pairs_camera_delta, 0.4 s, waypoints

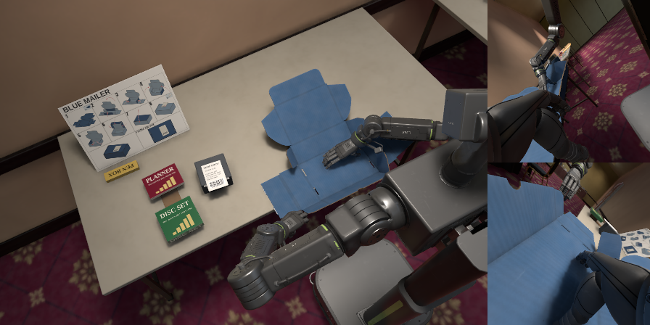R 392 -1 1526, 7 50 87, -94 33 -12, 81, tips 12 -32 88, 17 111 90, 3 111 90, -10 111 88, -26 105 71. L 194 233 1370, 26 32 91, -70 71 -5, 62, tips 13 -2 105, 18 -76 105, 3 -77 105, -11 -77 102, -24 -78 90. Base. Camera 2112, -9 -49 -87

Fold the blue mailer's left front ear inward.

R: position x=+2 y=+3 z=+7 rotation rx=-0.1 ry=+1.2 rz=+0.0 thumb thumb_x=+1 thumb_y=+5 thumb_z=+4 index index_x=+1 index_y=-1 index_z=+0 middle middle_x=-3 middle_y=-18 middle_z=+8 ring ring_x=+0 ring_y=+0 ring_z=+0 little little_x=+0 little_y=+1 little_z=-1 | L: position x=+48 y=+5 z=+10 rotation rx=-0.1 ry=-3.1 rz=-7.5 thumb thumb_x=+0 thumb_y=+0 thumb_z=+0 index index_x=+0 index_y=+0 index_z=+0 middle middle_x=+0 middle_y=+0 middle_z=+0 ring ring_x=+0 ring_y=+0 ring_z=+0 little little_x=+0 little_y=+0 little_z=+0 | base forward=+0 left=+0 turn_left=+0.0
